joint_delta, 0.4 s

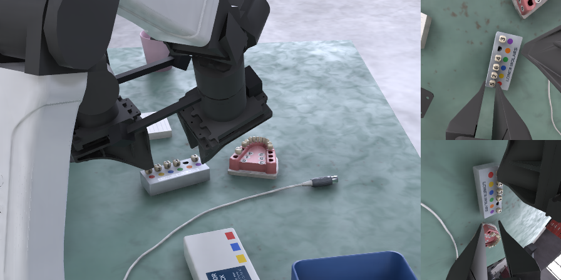R joints 57 19 104 24 77 37, 250 104 918, 11 57 -81, -44 76 48, 25. L joints 77 -9 134 57 100 -84, 177 123 901, 16 8 -98, 33 -94 -2, 18. Camera 195 -675 1359, 8 87 -48, 99 -11 -3

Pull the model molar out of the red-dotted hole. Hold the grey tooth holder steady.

R500500501499500501500 L498504505490497495500
